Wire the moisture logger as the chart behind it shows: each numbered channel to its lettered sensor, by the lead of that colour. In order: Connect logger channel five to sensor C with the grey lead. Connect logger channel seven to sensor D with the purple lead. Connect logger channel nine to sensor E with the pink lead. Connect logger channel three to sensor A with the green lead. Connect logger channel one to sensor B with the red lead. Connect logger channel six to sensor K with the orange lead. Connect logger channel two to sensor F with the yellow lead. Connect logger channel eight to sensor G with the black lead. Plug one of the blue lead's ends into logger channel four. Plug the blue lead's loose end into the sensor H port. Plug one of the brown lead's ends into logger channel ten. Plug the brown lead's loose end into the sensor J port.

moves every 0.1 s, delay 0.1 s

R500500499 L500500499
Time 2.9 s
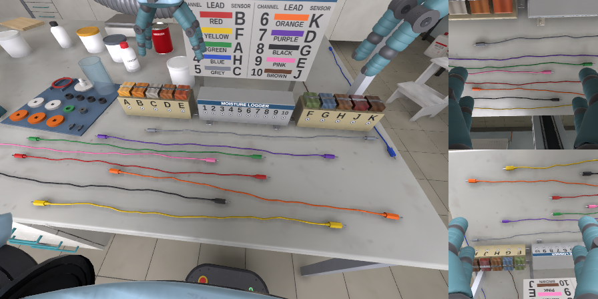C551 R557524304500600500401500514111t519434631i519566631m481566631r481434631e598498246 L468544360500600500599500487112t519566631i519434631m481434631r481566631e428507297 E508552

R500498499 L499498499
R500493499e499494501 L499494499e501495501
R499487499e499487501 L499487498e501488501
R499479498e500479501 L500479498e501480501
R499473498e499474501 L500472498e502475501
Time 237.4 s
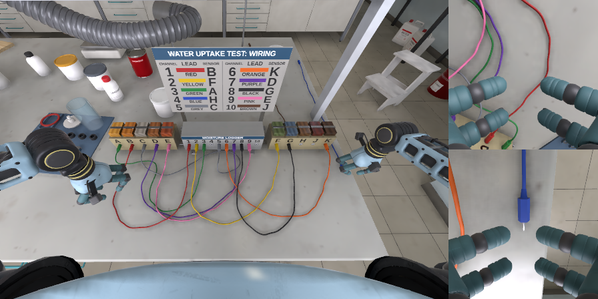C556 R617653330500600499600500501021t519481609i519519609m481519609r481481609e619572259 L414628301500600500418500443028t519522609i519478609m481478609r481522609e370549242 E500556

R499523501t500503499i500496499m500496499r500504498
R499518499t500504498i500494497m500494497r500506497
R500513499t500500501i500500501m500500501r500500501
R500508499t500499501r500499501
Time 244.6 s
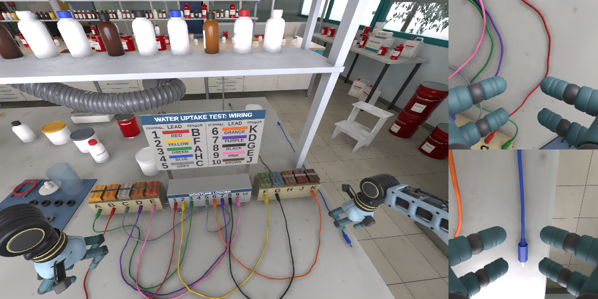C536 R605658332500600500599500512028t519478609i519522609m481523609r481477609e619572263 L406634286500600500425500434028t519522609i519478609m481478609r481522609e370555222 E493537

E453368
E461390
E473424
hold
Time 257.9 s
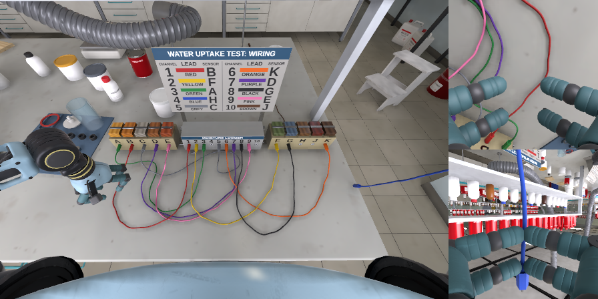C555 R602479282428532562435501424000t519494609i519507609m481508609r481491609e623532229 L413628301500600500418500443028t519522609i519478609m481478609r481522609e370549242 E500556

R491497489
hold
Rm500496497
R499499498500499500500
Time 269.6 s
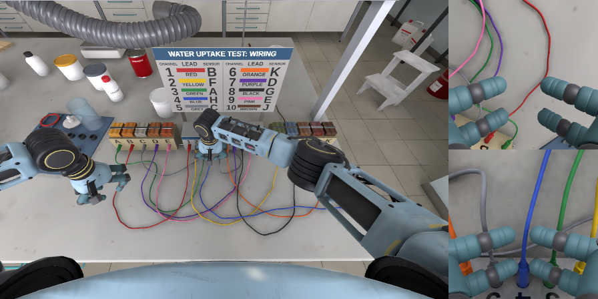C556 R485654346499600508400499496014t519485609i519515609m481515609r481486609e547583298 L414628301500600500418500443028t519522609i519478609m481478609r481522609e371549242 E500556

R501498498
R501492497499500500500t500501500
R501484493e506493505
R502476484498500500500r500501500
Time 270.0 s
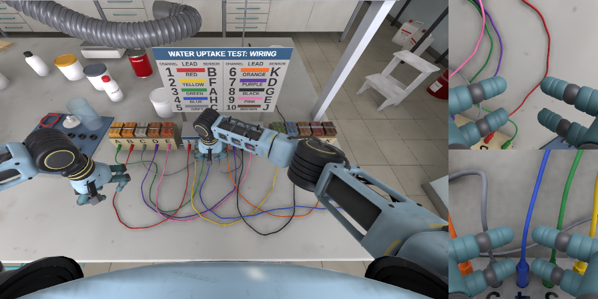C556 R485653346499600507400500497014t519485609i519515609m481515609r481484609e547583298 L414628301500600500418500443028t519522609i519478609m481478609r481522609e371549242 E500556

R505472474498502500500t500494500i500506500m500506500r500495500
R516473466498506500500t500492500i500507500m500507500r500493500
R528477464498512500500
R540486467498517500500r500496500
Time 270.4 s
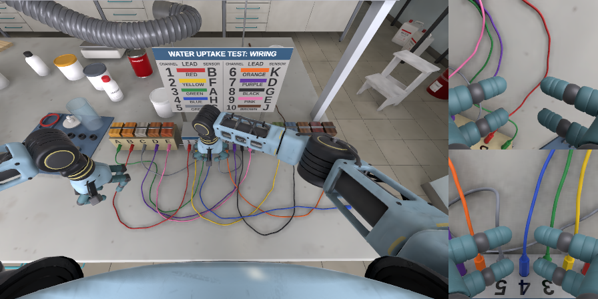C556 R486646340499600506400499499021t519481609i519519609m481519609r481481609e554582299 L414628300500600500418500443028t519522609i519478609m481478609r481522609e371549242 E500556

R547493472497520500500
R551498475497522500500
R553500477497523500500
R553501478497524500500
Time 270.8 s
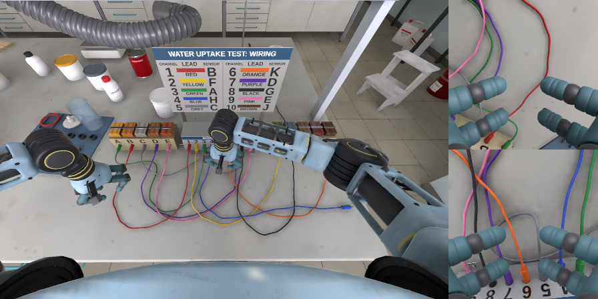C556 R499642331500600505402499518028t519477609i519522609m481522609r481477609e570585297 L414628301500600500418500443028t519522609i519478609m481478609r481522609e371549242 E500556

R553501479497524500500
R554501478498523500500
R554501479498523500500e547496475
R554501479498523500500
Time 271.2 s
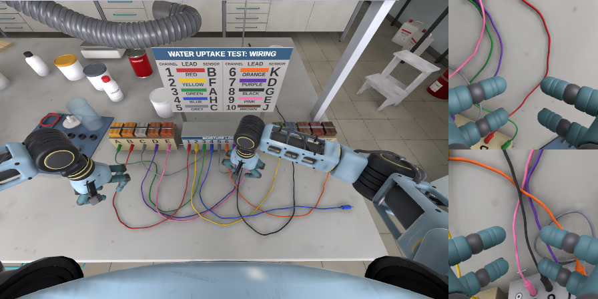C556 R516643324500600502410499543028t519477609i519522609m481522609r481477609e585586290 L414628301500600500418500443028t519522609i519478609m481478609r481522609e371549242 E500556

R554501480498524500500
R554501479498524500500
R554501480499524500500
R554501480499523500500
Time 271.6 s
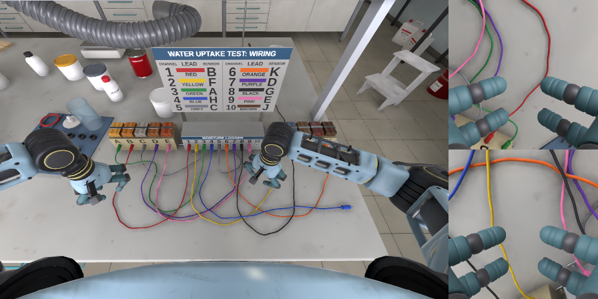C556 R532643318500600501424499565028t519477609i519522609m481522609r481477609e600584281 L414628301500600500418500443028t519522609i519478609m481478609r481522609e371549242 E500556

R554501480499523500500
R554501480499523500500
R554501481500523500500
R554501481500523500500
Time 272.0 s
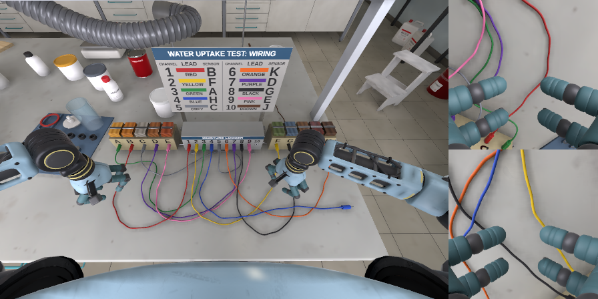C556 R549643312499600500443499582028t519477609i519522609m481522609r481477609e612578269 L414628301500600500418500443028t519522609i519478609m481478609r481522609e371549242 E500556

R554501481500523499500
R554501481499523500500
R555501481499523500500
R556503481499522500500
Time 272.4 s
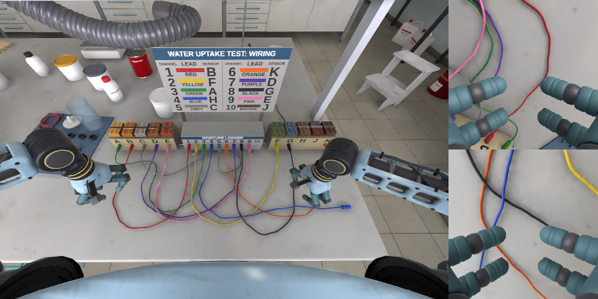C556 R567644306499600500466500594028t519477609i519522609m481522609r481477609e621568257 L414628301500600500418500443028t519522609i519478609m481478609r481522609e370549242 E500556

R557506480500520499500
R555512480500514499500
R551517481500509500500
R541518484
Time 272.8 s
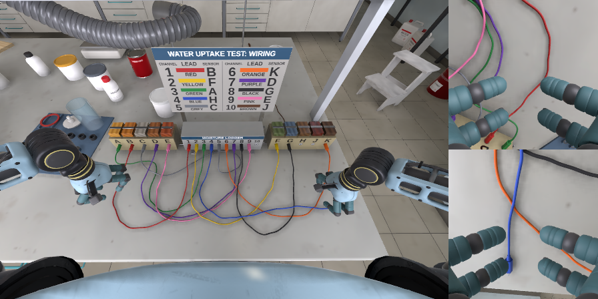C556 R586647300500600500489500599028t519477609i519522609m481522609r481477609e626553245 L413628301500600500418500443028t519522609i519478609m481478609r481522609e370549242 E500556

R531516488500502500500
R518510492
R509505495
hold
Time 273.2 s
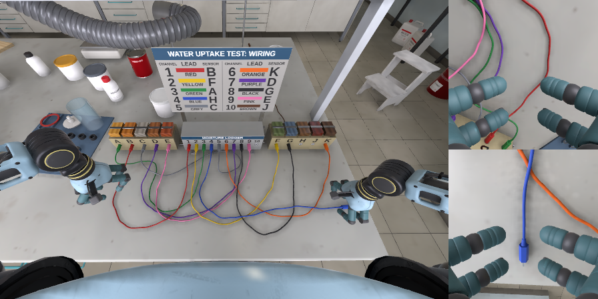C556 R596651297499600500491500600028t519477609i519522609m481522609r481477609e626550243 L413628301500600500418500443028t519522609i519478609m481478609r481522609e370549242 E500556

hold
R500500499
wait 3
R498500500
hold
